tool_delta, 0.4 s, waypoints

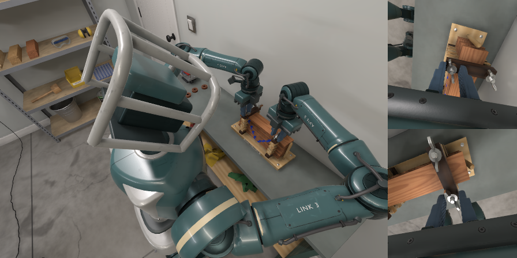R 261 584 426, 0 100 0, 45 0 -89, 25. L 169 585 570, 0 100 -1, 83 0 55, 24. Base. Camera 750, -8 76 64, 99 11 0

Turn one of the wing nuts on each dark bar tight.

R499500503500500571494 L500500503499500582494 B500500500
